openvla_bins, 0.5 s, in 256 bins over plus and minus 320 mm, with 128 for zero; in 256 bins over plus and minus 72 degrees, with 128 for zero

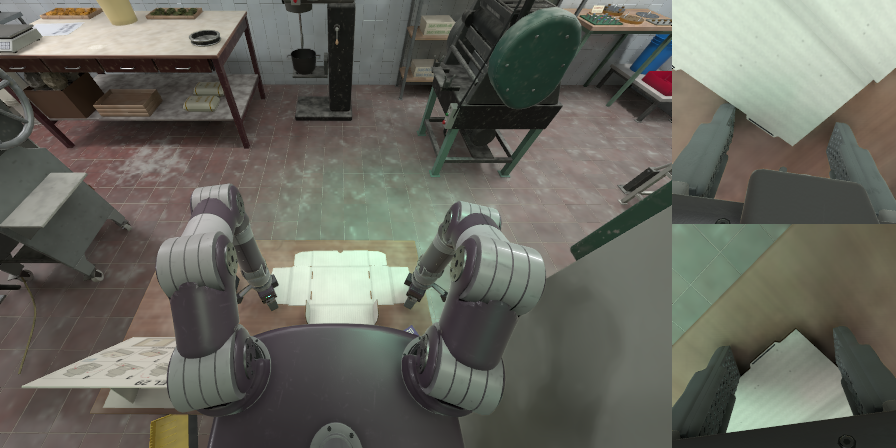R 280 264 911, 0 63 78, -53 66 -53, 72. L -242 269 908, 0 63 78, 53 66 -53, 72. Base. Head 0 54. Camera 913, 0 -58 -81

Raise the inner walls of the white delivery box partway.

125 122 120 128 128 128 190 131 122 120 128 128 128 190 128 128 128 128 128
